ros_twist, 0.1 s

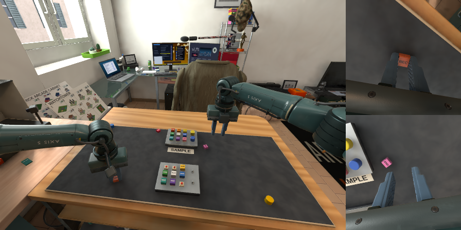R 598 -175 106, 0 0 -100, -8 -100 0, 30. L 426 223 23, -1 0 -100, -30 95 1, 18. Base. Camera 119 3 492, 84 3 -53, 3 -100 0

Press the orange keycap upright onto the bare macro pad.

right_twist: {linear: {x: 0.000, y: 0.000, z: 0.000}, angular: {x: 0.00, y: 0.00, z: 0.00}}
right_gripper: {position: 0.030}
left_twist: {linear: {x: 0.001, y: 0.001, z: 0.009}, angular: {x: 0.00, y: 0.00, z: 0.00}}
left_gripper: {position: 0.000}
cmd_vel: {linear: {x: 0.000, y: 0.000}, angular: {z: 0.00}}
